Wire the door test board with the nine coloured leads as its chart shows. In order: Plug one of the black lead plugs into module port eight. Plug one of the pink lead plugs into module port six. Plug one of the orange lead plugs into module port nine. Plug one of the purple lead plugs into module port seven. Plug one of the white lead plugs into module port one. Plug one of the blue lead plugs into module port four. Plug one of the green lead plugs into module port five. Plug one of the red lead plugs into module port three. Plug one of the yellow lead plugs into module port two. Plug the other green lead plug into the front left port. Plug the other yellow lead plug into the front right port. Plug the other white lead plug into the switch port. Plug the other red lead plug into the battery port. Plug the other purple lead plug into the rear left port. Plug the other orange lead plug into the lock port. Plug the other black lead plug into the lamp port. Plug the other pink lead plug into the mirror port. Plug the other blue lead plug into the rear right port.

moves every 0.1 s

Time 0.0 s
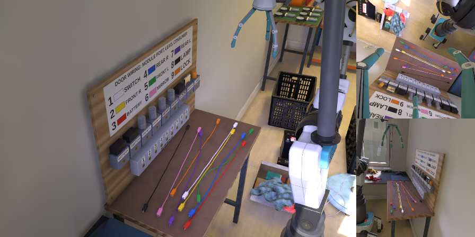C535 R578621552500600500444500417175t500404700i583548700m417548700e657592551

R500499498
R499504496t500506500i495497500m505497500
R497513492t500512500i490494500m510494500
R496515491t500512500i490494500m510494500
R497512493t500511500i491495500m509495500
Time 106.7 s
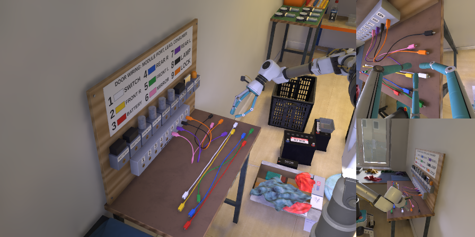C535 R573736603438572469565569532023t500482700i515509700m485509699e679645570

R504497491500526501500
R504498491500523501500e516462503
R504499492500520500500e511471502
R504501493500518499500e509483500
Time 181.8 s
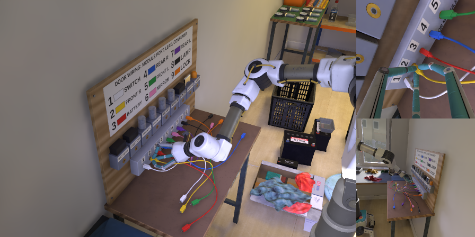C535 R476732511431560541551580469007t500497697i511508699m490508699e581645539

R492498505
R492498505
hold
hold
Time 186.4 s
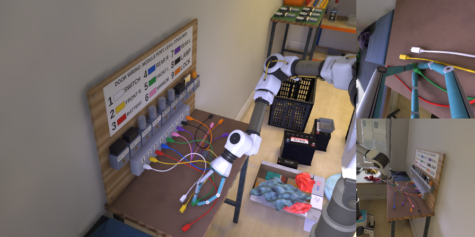C535 R519749470443572461560569540012t500489700i513506699m488505700e605648558

Rt500512494i482491493m519491492
Rt500508497i486494496m514493495
Rt500508497i486494495m515494494
Rt500508497i485494494m516493494
R500501499t500510496i483493493m518492493
Rt500511497i482492493m519492493
R500499499t500512496i480492492m521491491
R500489499500501500500t500513496i479491492m522490491
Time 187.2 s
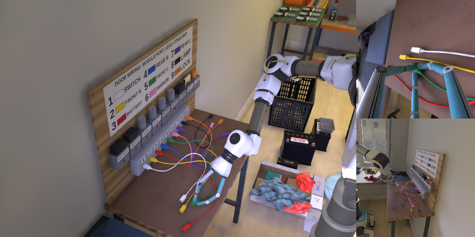C535 R519749470443572461560569540008t500491698i511504699m490504699e605648558

R500475499500503500500t500513495i477490490m523490490
R500456500500507501500t500513495i476490489m525489489
R499440500500511501500i474489488m527488488
R500431501500515501500t500513496i472488488m528487487
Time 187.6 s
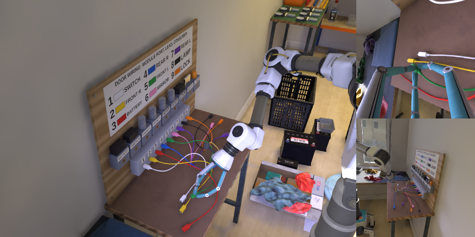C535 R518737470439572466562570535006t500494697i511505699m490504699e605642560

R500427503499518502500
R501430507499522502500
R502436511499524503500t500512495i472489487m529488487
R503444514500525503500
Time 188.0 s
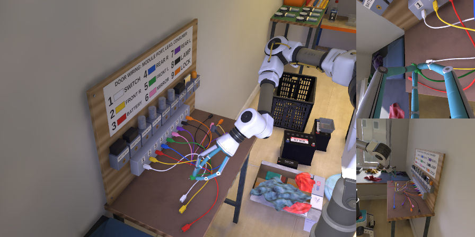C535 R518716474431570479567572520006t500494697i511505699m490504699e605631563

R503452517500525503500
R500458519500525503500
R496464521500526503500t500511496i471489487m530489486
R486471522500526503500
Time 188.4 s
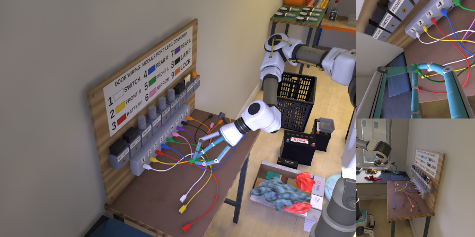C535 R517704480427568496568573503006t500495697i511505699m490504699e603628563

R475478524501526503500
R462486527501526503500
R451492530501525503500i471490487m529490487e473497481
R443497532501524503500
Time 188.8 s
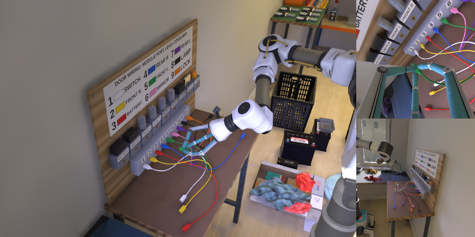C535 R505698492427565519563576483006t500495697i511505699m490505699e596628558

R439500533501522503500
R439502531501518503500
R442504529501515502500t500510497i471491487m530490487
R453504524
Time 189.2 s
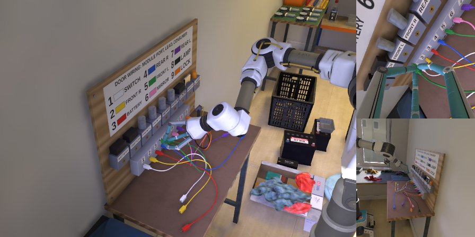C535 R489699502430564533558577473006t500495697i511505699m490505699e588628551

R464504518
R479502511
Rt500509497i471491487m530491487
hold
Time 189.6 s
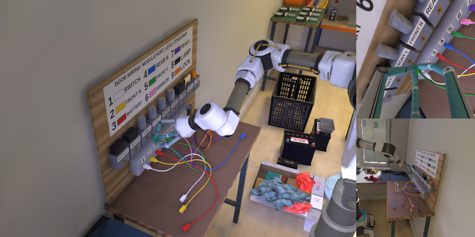C535 R479700507431563536556577471006t500495697i511506699m490505699e585629548

hold
hold
R498499500500501500500t500508497i470491487m531491486
R496500500
hold
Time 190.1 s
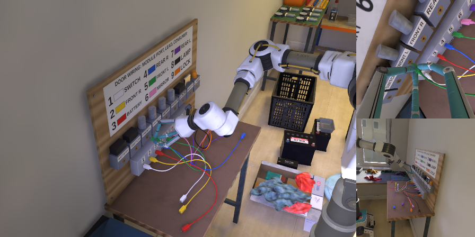C535 R479700507431563536556578471006t500495697i511506699m490505699e585629548

R497500499i470492486
R496499500t500507497
R493498502m531492486
R492498503
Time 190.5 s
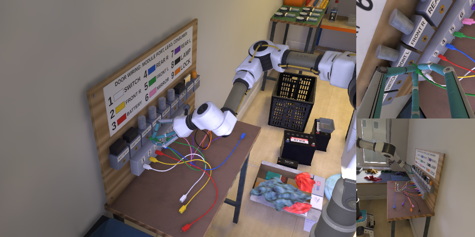C535 R477701508431563536556577470006t500495697i511506699m490505699e584629547

R492498503t500506498
R493499502i469492486m532492486
R494498502500500500500
hold
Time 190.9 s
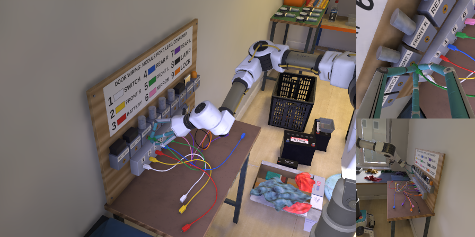C535 R475701508432564536556577470006t500496697i511508699m490506699e584629547

hold
R496499502t500504499
R497499502
Rt500503499
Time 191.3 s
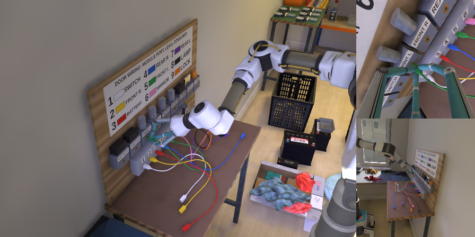C535 R475701508432564536556577470007t500496697i510509699m490507699e584629547

Ri469489486m533491485
hold
R497498503t500503500
R496498505
R495497506
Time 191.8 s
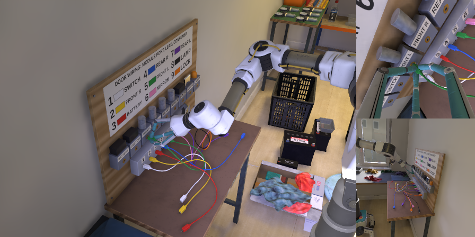C535 R475701509432564536556577470007t500496697i510508699m490507699e584629547

R494498506m533491485
R493498505
R493499505t500502499
hold
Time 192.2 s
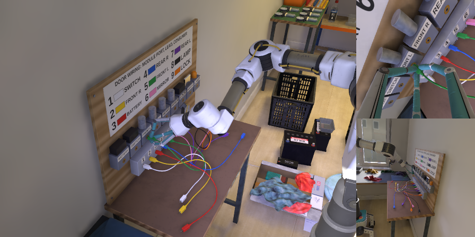C535 R474701509432564535557577470007t500498697i511510699m490509699e584629547

hold
Ri468489486
hold
hold
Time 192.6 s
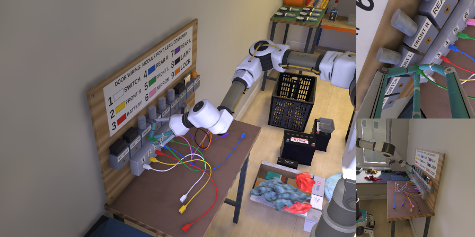C535 R474701509432564535557577470007t500498696i511510699m490510699e584629547

R498498502i483494494m517494494
R502497501t500499500i500499500m501500500
R507493498i501500500m499500500e502494503
R513488494m501499500
R519487490t500499500m501500500
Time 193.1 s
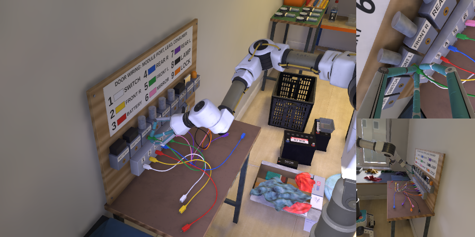C535 R475699509432564536556577470011t500497696i513510699m488510700e584628547

R522489488t500498500i500501499m500501499
R517493490t500496500i502502499m498502499
Rt500491502i502500501m498499500
Rt500491502i501498501m498498500
